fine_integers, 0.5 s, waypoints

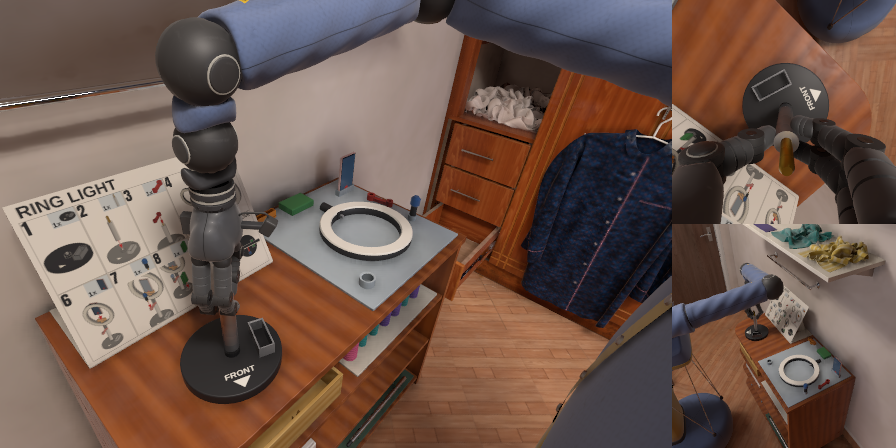R 619 192 160, 0 -1 -100, -72 70 -1, 14, tips 0 -19 176, 15 16 177, -15 18 178. Base. Camera 178 380 617, 60 -57 -56, -65 -75 7
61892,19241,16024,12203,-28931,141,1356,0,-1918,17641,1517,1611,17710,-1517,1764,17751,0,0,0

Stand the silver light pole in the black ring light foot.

61718,19451,15976,-1466,-31422,123,33,0,-492,17067,1517,683,17327,-1517,552,17276,4,4,2
